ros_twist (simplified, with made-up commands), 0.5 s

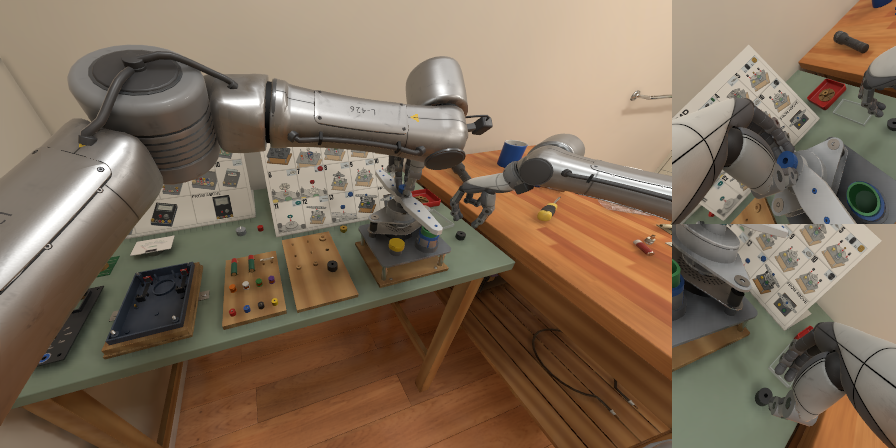R 634 -455 70, 0 0 -100, 88 47 1, 29, tips 15 28 134, 26 74 135, 7 73 135, -11 43 71. L 618 -255 192, 1 -1 -100, -99 14 -1, 18, tips 16 -34 134, 26 -68 135, 7 -68 135, -11 -47 60. Base. Camera 142 -18 460, 80 -13 -59, -16 -99 0

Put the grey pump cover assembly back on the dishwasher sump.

right_twist: {linear: {x: 0.000, y: 0.000, z: 0.000}, angular: {x: 0.00, y: 0.00, z: 0.00}}
right_gripper: {position: 0.029}
right_thumb: {thumb_x: 0.000, thumb_y: 0.000, thumb_z: 0.000}
right_index: {index_x: 0.000, index_y: 0.000, index_z: 0.000}
right_middle: {middle_x: 0.000, middle_y: 0.000, middle_z: 0.000}
right_ring: {ring_x: 0.000, ring_y: 0.000, ring_z: 0.000}
left_twist: {linear: {x: 0.002, y: 0.000, z: -0.005}, angular: {x: 0.00, y: 0.00, z: 0.04}}
left_gripper: {position: 0.003}
left_thumb: {thumb_x: -0.002, thumb_y: 0.000, thumb_z: -0.002}
left_index: {index_x: 0.000, index_y: 0.000, index_z: 0.000}
left_middle: {middle_x: 0.000, middle_y: -0.002, middle_z: 0.000}
left_ring: {ring_x: 0.000, ring_y: 0.000, ring_z: 0.000}
cmd_vel: {linear: {x: 0.000, y: 0.000}, angular: {z: 0.000}}
